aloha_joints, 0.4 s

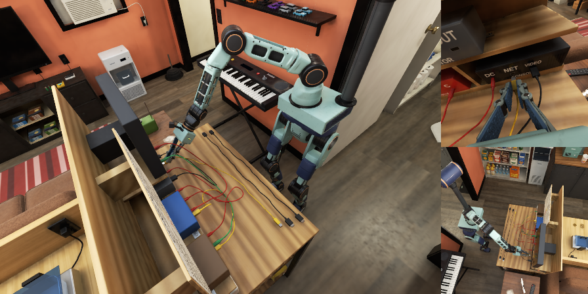R joints 37 58 8 95 -51 -25 21, 687 -269 74, 77 -1 -64, -2 -100 0, 13. Torso joints 428. Base. Camera 800 487 889, -32 -58 -74, -80 59 -11
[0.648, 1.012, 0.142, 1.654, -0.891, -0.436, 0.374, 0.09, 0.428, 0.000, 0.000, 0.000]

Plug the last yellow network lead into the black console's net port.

[0.651, 1.022, 0.163, 1.620, -0.925, -0.395, 0.407, 0.00, 0.428, 0.000, 0.000, 0.000]
